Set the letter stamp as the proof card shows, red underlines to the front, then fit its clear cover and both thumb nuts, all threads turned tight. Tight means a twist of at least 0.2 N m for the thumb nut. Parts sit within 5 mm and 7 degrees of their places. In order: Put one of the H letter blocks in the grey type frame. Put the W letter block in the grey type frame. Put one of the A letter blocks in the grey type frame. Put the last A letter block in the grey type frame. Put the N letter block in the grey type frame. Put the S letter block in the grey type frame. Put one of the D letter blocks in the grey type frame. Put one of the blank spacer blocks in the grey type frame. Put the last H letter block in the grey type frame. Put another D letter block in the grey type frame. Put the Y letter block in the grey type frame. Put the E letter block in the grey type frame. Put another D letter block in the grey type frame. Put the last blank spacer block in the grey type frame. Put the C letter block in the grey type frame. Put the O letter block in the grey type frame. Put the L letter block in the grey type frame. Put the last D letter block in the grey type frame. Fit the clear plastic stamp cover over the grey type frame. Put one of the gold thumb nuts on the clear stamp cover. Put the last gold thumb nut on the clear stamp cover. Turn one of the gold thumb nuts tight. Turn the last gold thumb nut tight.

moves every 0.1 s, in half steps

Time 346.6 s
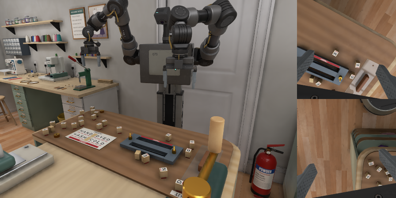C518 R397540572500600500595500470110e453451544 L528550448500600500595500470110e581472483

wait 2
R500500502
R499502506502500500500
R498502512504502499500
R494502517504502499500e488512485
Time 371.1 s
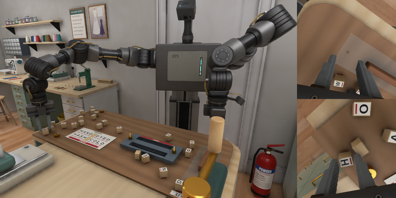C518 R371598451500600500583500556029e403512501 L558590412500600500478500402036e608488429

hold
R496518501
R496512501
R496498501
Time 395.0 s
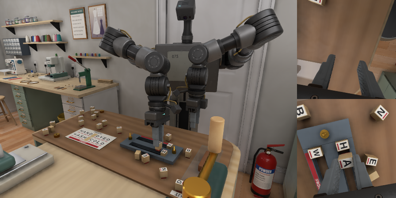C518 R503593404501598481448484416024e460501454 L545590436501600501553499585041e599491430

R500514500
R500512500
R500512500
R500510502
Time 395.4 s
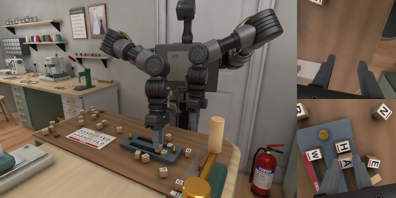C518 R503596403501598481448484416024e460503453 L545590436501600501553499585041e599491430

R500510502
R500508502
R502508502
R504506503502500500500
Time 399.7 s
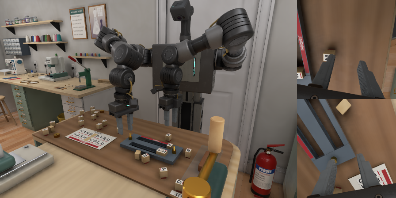C518 R471587420500600500428500430037e450499475 L519590442501600501572499570041e570491422

R491498511 L502498488500488500500
R479498527500502500500 L504496471500472500500
R456496552500504500500 L507494445498448500500
R437494575500508500500 L510494422498426500500
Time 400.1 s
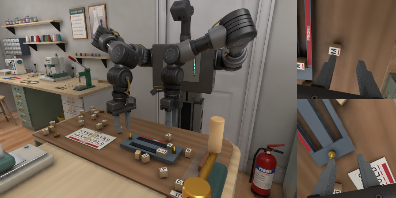C518 R467587425500600500427500431037e443498479 L520589436501600501557499582037e573492421

R421494591500508500500 L512494406498412502500
R418496595500508500500 L511494402498406502500
R414496600502510500500 L515496395498402502500
R416496602502510500500 L513496396498402502500
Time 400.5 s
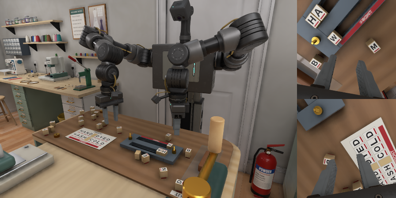C518 R451586444500600499423500436037e423496495 L522588416499600500496500600037e580496417

R414498602502510500500e422496599 L513498396498402502500
R416500600500508500500e431496604 L513500399498404502500
R414502602502508500500 L515500395496402502500
R416504600502508500500 L513502397498402502500e492522497
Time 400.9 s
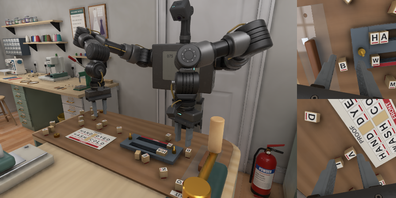C518 R434586464500600499419500441037e408496517 L525588395498600499433500574037e582501414

R416506600502510500500 L511504398499402504500e478514503
R414508602500510500500 L511506398499404504500e466522504
R414508600500510500500 L510506406499412504500e460532505
R418508597502508500500 L510506420499426504500
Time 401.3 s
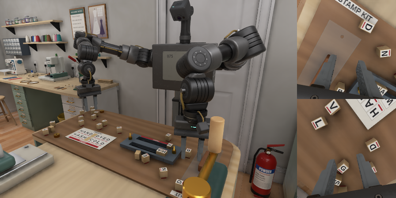C518 R418587482500600499416500446037e399500541 L527589377497600498403498523037e576506415

R418510599502508502500 L507504443498446502500
R418514597500508502500 L505502463500466502500
R425524588500508502500 L500500484500484500500
R435534577502508500500 L499500494
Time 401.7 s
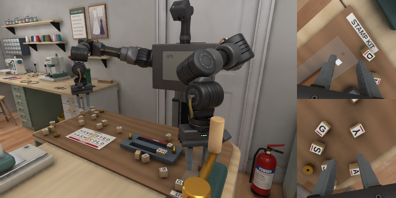C518 R400590504500600499413500451037e396509563 L529589366496600497401496487037e569511417

R456532552502506500500 L498500500498500500500
R474524532
R490512513
hold
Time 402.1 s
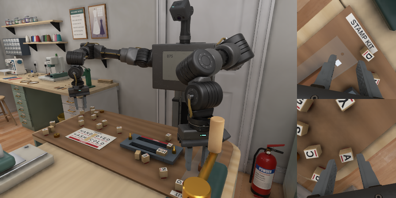C518 R394595512501600500411501454037e396514571 L529589366496600496401496487037e570511417

hold
hold
hold
R500508498500496502500
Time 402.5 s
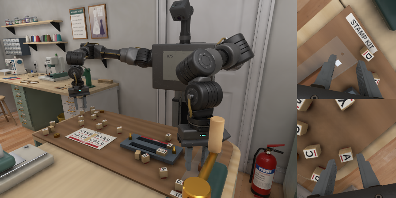C518 R393596512500600500411500454037e396514571 L528589366496600496401496487037e570511417

R500518498500494502500
R500522500e499498496
R500520500500498500500
R500512500 L500500500
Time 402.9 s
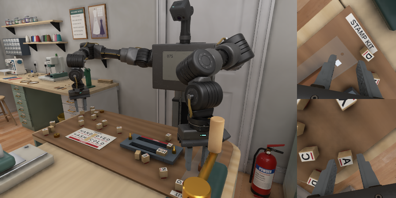C518 R393599512500600500413500451037e395514570 L528589366496600496401496487037e570511417

R500508500
R500504500
R500502500500500500484
hold
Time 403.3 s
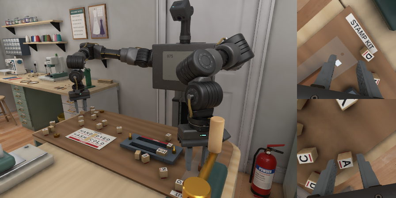C518 R393601512500600500413500451037e395515569 L528589366496600496401496487037e569511417

hold
hold
R500496500
R500484502
